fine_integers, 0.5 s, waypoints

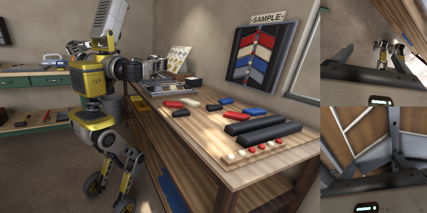R 515 45 43, -4 -7 -100, -49 -87 8, 99. L 302 296 158, 0 0 -100, 0 -100 0, 110. Base. Camera -452 -774 364, 73 56 -39, 61 -79 3
51543,4537,4253,29646,-7826,-327,9865,30225,29594,15769,31412,1,8,11000,0,0,0

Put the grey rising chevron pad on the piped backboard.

51549,4489,3909,29637,-7948,-309,8873,30215,29615,15789,31417,-7,3,11000,25,4,1
